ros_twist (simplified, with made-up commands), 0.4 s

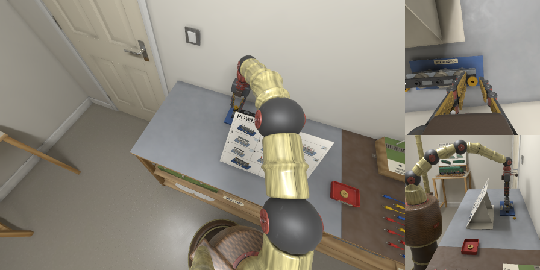R 618 523 114, 0 0 -100, -30 95 0, 33. Base. Camera 28 243 885, 36 33 -87, 68 -73 0

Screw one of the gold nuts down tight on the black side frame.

twist: {linear: {x: 0.000, y: 0.001, z: 0.000}, angular: {x: 0.00, y: 0.00, z: -1.74}}
gripper: {position: 0.015}
cmd_vel: {linear: {x: 0.000, y: 0.000}, angular: {z: 0.000}}
